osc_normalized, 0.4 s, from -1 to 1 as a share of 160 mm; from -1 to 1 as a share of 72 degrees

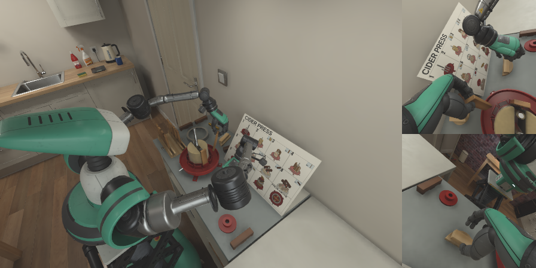R 466 -254 74, 0 -1 -100, -98 19 0, 44, tips 15 18 124, 24 76 125, 6 76 125, -10 40 66, -21 38 59. L 589 -54 202, -18 15 -97, -48 85 22, 6, tips 15 -36 124, 23 -57 125, 6 -57 125, -10 -43 56, -22 -41 51. Base. Camera 59 -579 831, 48 60 -64, 72 -69 -11

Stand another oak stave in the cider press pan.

[0.000, 0.000, 0.000, 0.000, 0.000, 0.000, 0.09, 0.000, 0.000, 0.000, 0.000, 0.000, 0.000, 0.000, 0.000, 0.000, 0.000, 0.000, 0.000, 0.000, 0.000, 0.000, -0.258, -0.131, -0.055, 0.034, 0.045, -0.059, 1.00, 0.000, 0.000, 0.000, 0.000, 0.000, 0.000, 0.000, 0.000, 0.000, 0.000, 0.000, 0.000, 0.000, 0.000, 0.000, 0.000, 0.000, 0.000]
